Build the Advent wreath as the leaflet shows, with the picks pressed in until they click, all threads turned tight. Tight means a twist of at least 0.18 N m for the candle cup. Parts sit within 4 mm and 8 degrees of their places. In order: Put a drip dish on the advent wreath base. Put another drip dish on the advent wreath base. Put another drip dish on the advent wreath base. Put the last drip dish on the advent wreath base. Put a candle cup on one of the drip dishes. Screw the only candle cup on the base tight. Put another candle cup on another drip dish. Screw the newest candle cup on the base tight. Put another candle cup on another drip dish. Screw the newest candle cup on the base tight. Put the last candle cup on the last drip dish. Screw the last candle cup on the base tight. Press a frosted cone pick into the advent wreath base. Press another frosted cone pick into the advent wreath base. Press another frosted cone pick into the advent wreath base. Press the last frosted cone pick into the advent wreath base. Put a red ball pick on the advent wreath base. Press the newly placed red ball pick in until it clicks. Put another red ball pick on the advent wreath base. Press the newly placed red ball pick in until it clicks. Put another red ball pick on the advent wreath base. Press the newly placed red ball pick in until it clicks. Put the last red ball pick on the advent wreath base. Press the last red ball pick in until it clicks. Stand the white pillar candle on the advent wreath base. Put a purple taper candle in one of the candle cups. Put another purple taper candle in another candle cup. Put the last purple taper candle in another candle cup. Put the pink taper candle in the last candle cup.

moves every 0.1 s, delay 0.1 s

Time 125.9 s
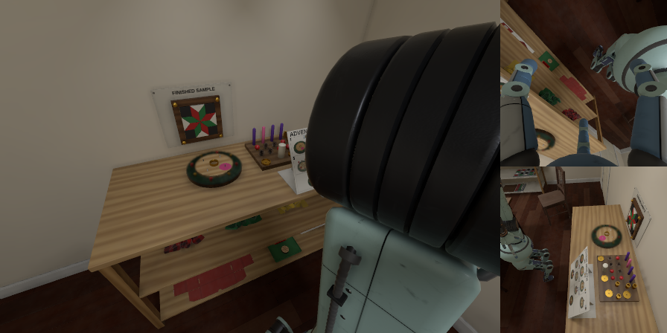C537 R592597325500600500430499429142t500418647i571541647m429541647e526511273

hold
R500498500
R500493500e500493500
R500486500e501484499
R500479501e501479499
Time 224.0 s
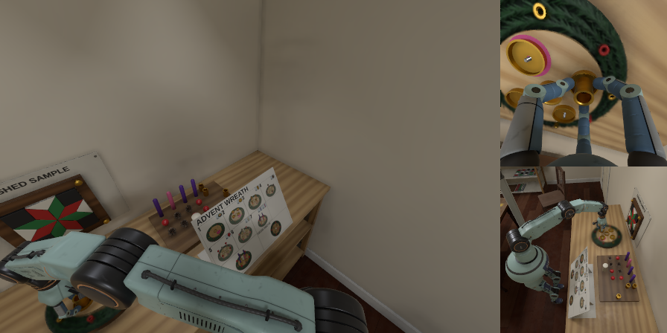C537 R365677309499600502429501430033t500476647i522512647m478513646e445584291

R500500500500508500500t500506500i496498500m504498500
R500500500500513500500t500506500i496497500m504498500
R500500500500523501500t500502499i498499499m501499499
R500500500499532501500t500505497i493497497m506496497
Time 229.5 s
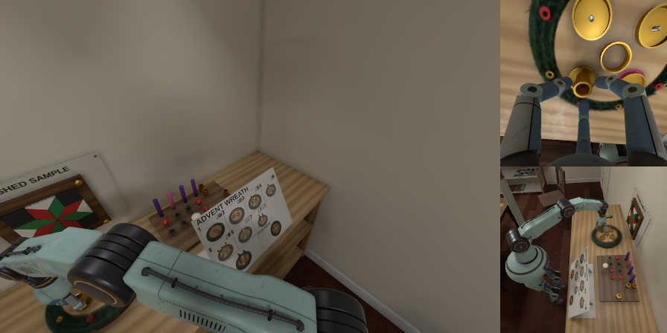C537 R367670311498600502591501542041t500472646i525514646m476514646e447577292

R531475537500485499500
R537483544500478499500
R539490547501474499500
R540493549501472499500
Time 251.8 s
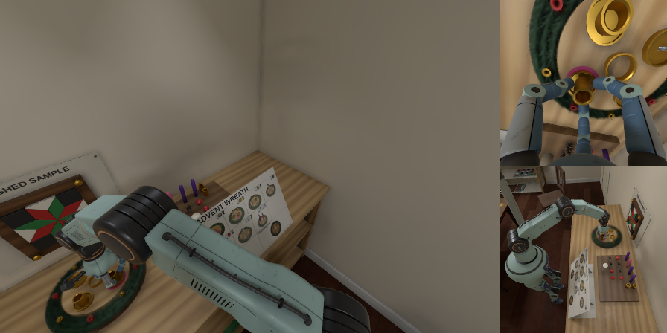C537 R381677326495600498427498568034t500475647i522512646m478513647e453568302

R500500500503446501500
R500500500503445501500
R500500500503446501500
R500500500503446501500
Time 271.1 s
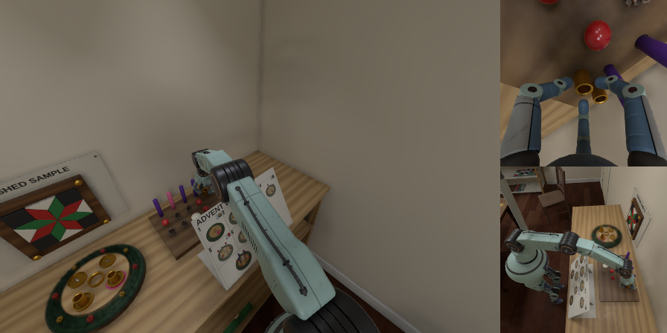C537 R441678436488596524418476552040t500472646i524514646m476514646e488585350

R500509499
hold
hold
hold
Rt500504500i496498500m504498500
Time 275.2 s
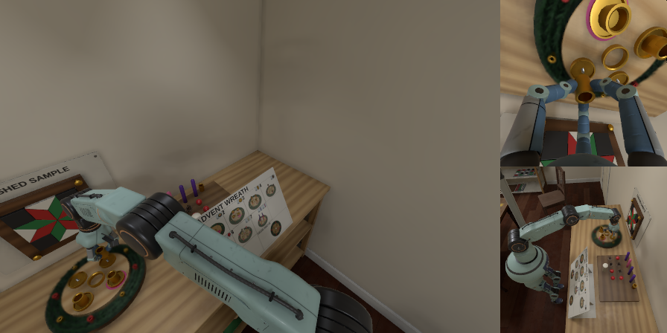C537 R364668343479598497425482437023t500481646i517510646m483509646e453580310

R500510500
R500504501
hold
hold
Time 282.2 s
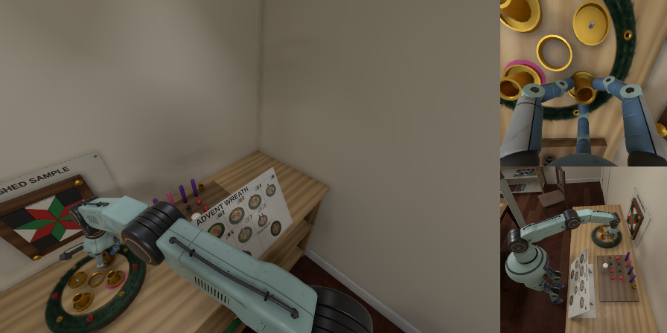C537 R364677343479597493448495585034t500475646i521512646m477512646e451588311

R500500500512446503500
R500500500512447504500
R500500500512446504500
R500500500512447503500
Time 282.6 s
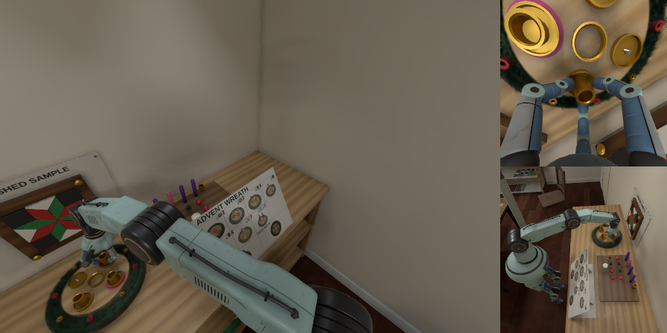C537 R363677343479597494403479510035t500475646i522513647m477512646e451588311

R500500500512447503500
R500500500512447503500
R500500500512446503500
R500500500512446503500
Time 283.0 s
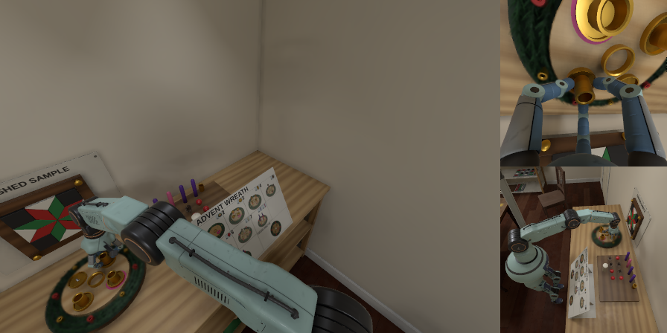C537 R364677343479598494421479442035t500475646i522512647m477512646e451588311

R500500500511448503500
R500500500511448503500
R500500499512446504500
R500500499512447504500
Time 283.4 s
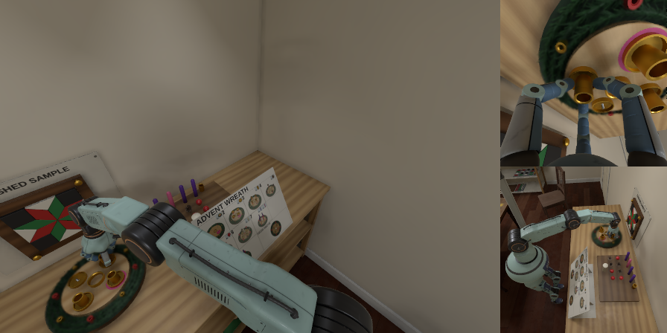C537 R364677343479598493488491401035t500475646i522512647m477512646e451589311

R500500500512446504500
R500500500512447503500
R500500500511451503500
R500500500507469502500
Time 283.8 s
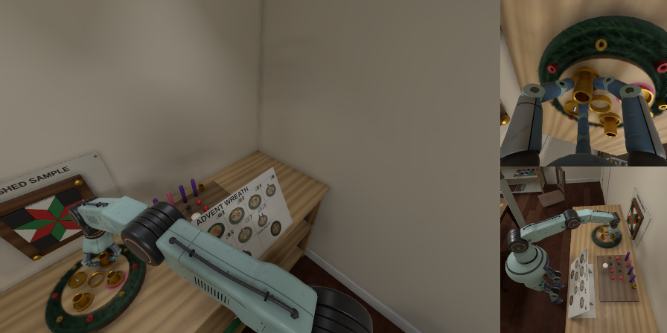C537 R364677342479598493562508422035t500475646i522512647m477512646e451588311

R500500500503489501500
R500500500
R500500500500500500500
hold
Rt500504501i495497500m504498500
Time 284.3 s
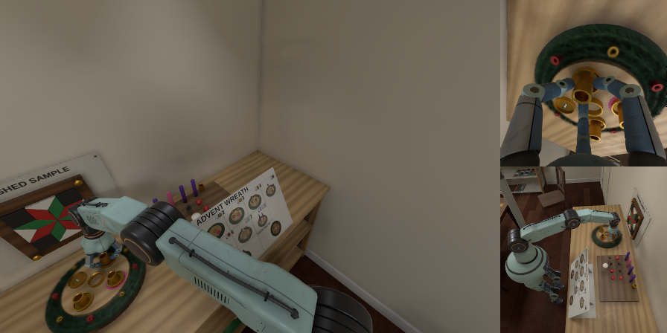C537 R364677342479598494576512436035t500475646i522512647m477512646e451588311

R500500500499502500500
R500500500499505500500t500504500m504498500
R500500500498509499500t500503500i500500499m504498500
R500500500497513499500t500500499m504498500
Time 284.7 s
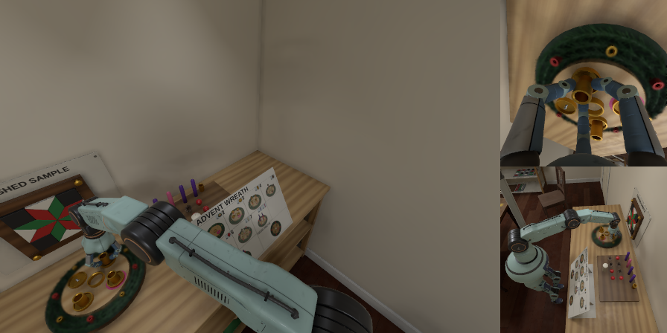C537 R364677342479598494572511432028t500478647i519511647m481510646e451588311

R500500500495522499500m504498500
R500500500493531498500t500503499i495498499m503498499
R500500500491541497500t500508497i491495497m506496496
R500500500490547497500t500507498i493496498m504495497
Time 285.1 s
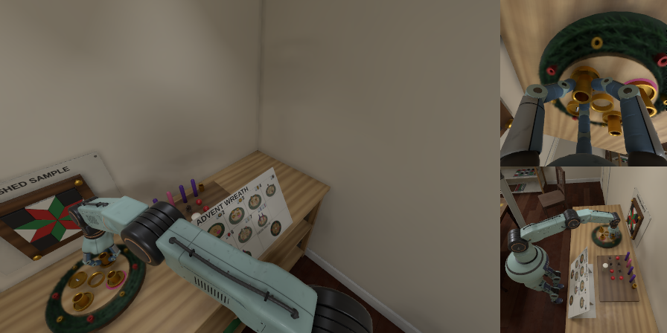C537 R364677342479598493534501406025t500479646i518510646m484511647e451588311

R500500500489551497500t500507498m505494497
R500500500488551497500t500507498i493496497m506492496
R501500500488551497500t500508497i491495496m508491495
R501500499488551497500
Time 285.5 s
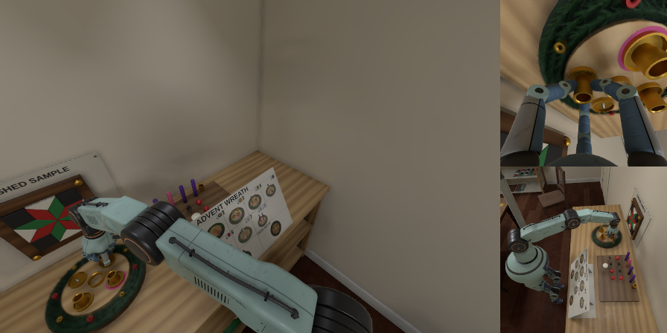C537 R364677342479598494459485410024t500480646i516510646m483511647e451588311

R500500499489550496500i492494495m509490494
R500500499488550496500t500509497i491493495m511489493
R500501499488550497500t500510496i490492494m512488492
R500501499489551497500i489491494m513488492
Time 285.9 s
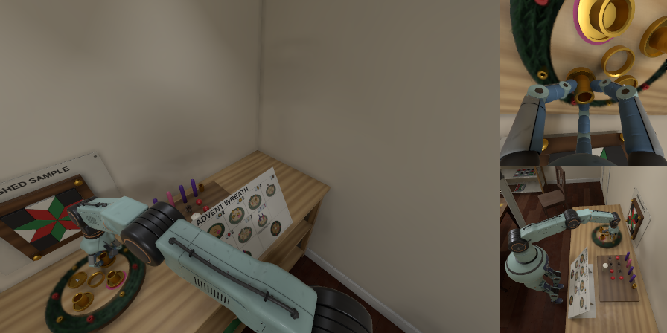C537 R364676342479598494408478466023t500480646i516511646m483511646e451588311

R500501499489551497500
R500501499488551497500m512489492
R500501499488551497500m511489493
R500501499488551497500
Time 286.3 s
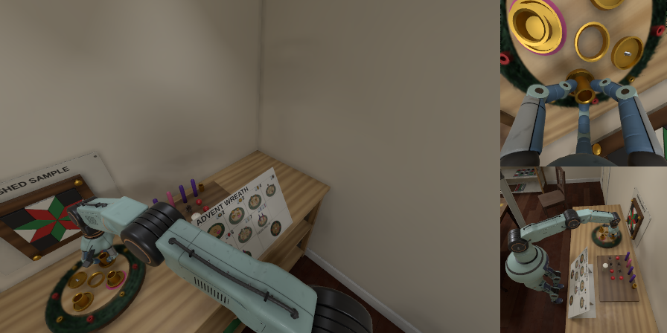C537 R363676342480598494411484542023t500480646i517510647m484510645e451589311

R500501498488551498500
R500501498488550498500
R500501498488550497500
R500501498488551497500i487491492m509488495
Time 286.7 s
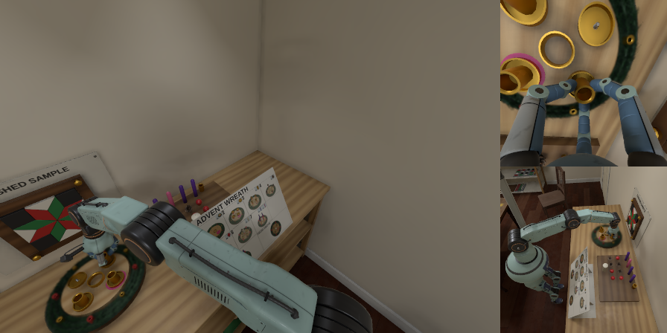C537 R363677343479598494465499594023t500480646i517509647m485510644e451588311

R499501498488551497500
R499501498488550497500
R499501497488551497500t500512495i487493493m507489496
R499501497489550497500
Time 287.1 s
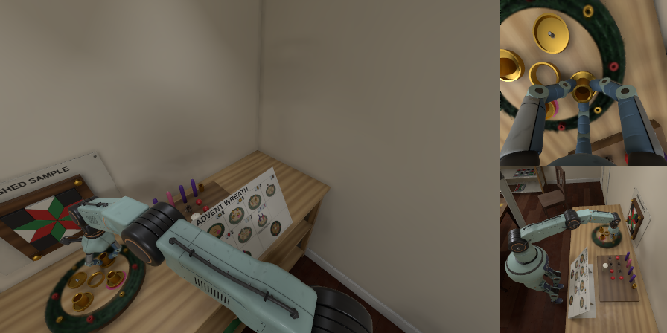C537 R364677343479598494540514590022t500479647i517509646m485509644e451589311

R499501498489550497500
R498501498488550498500
R498501498488552498500
R498501498488551497500i490492494
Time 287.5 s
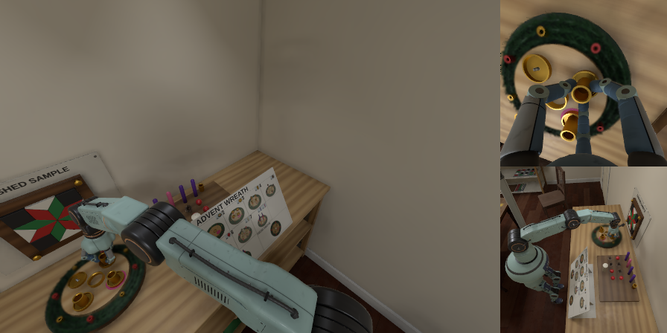C537 R364676343479598494588521543022t500479647i515510645m484509645e451588311

R498502498489550497500
R498502498490547498500
R498501499493530499500t500513494i491492496
R498501499
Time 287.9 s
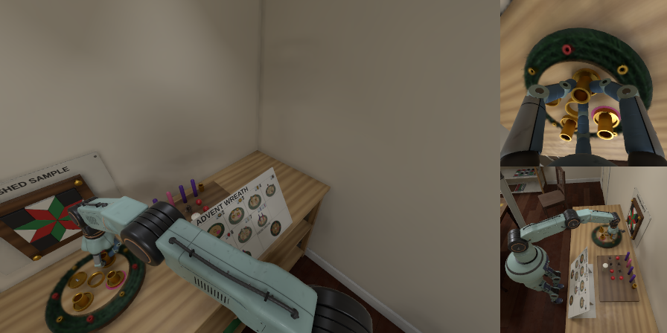C537 R364677343479598494594518471023t500479647i515509644m483509646e451588311

hold
hold
R500500500500500500500
Rt500512495i492492497m510489494
R499501500
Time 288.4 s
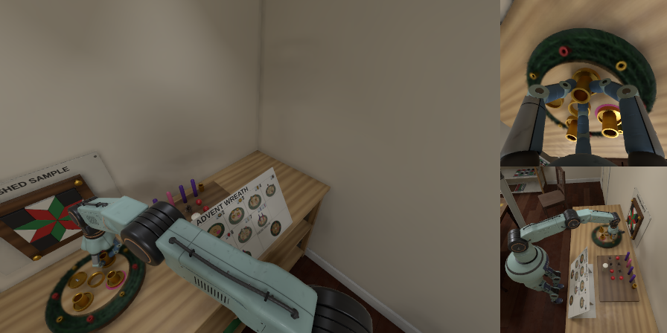C537 R364676343480598494593518469023t500479647i515509644m483509646e451588311

hold
R500500500500500500500
hold
hold
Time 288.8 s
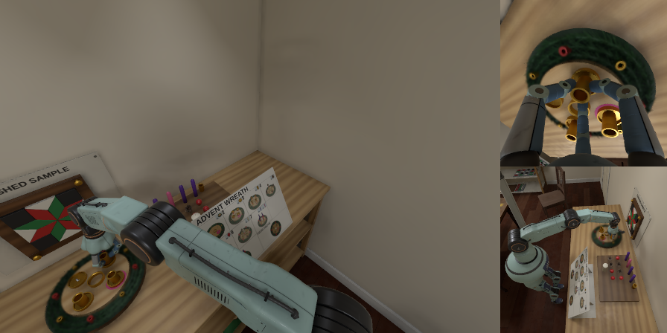C537 R364676343480598494594517469023t500479647i515509644m483508646e451588311

Rt500513494i494493497
Rt500509496i495495498m507493496
R498501500500497501500t500503499i499499500m502498499
R497502500500494502500t500499500i501501500m499501500
R498502500501490502500t500496500i503501500m497502500
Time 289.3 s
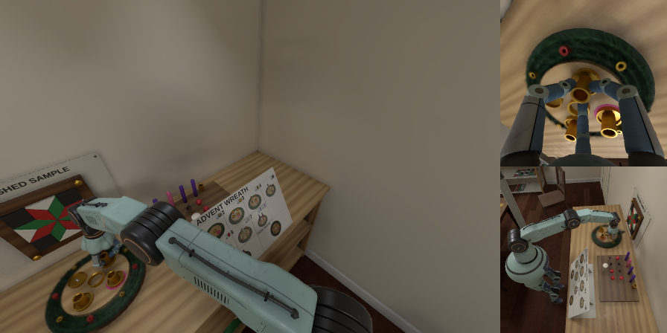C537 R364676343480598494594518472024t500478647i516510645m482509646e451588311

R498502499503482501500t500495500i503500500m497501500
R499501499507467502500m497501500
R500501500510454503500i501499500
R500500500512448504500
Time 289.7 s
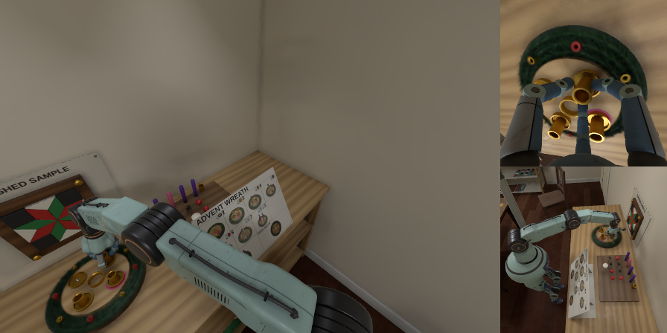C537 R363677342479598493596522520032t500473647i519511645m479510646e451589311

R500500500512447504500
R500500500512447503500
R500500500512446503500
R500500500511447503500m500501500
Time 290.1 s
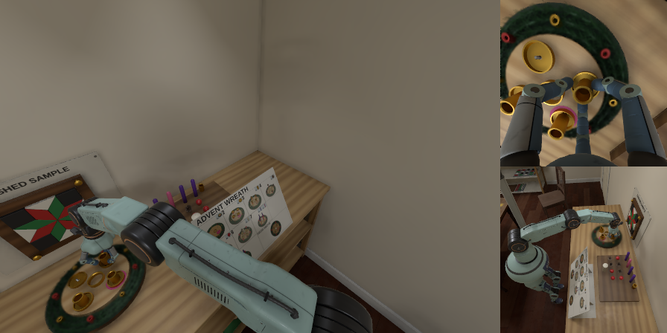C537 R363677342479598494558517580033t500473647i520511645m478510646e451588311

R500500500511448504500t500501500i501501501
R500500500511447504500
R500500500512447503500m500501500
R500500500512448503500t500500499i501501500
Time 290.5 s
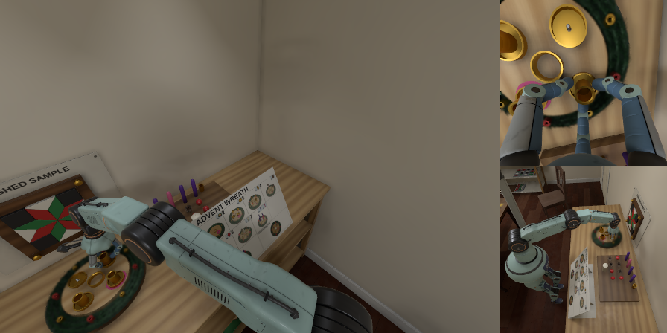C537 R363677342479597493482503598033t500474647i520512646m478511646e451589311

R500500500512447503500i501501500
R500500500512447504500m499501500
R500500500511447503500i501500501
R500500500512446503500
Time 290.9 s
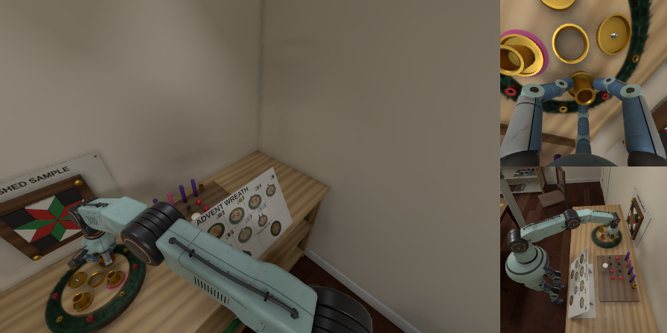C537 R363677342479598494418486555034t500474646i521513646m478512646e451588311

R500501500512447503500
R501500500511448503500
R501500500511447504500t500501500
R500500500512447504500
